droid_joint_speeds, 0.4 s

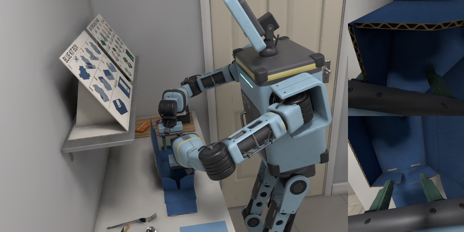R joints 73 30 -75 101 68 -96 -24, 430 -121 953, 3 0 -100, 100 1 3, 55. L joints 82 25 -101 98 -102 55 -15, 400 10 887, 1 -35 -94, 100 0 1, 84. Torso joints 516. Base. Camera 456 1231 1759, -4 -90 -43, -99 9 -11

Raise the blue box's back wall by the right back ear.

[0.00, 0.00, -0.01, 0.01, -0.01, -0.01, 0.01, 0.53, 0.10, 0.04, 0.06, 0.11, 0.07, 0.10, 0.03, 0.13, 0.001, 0.000, 0.000, 0.000]
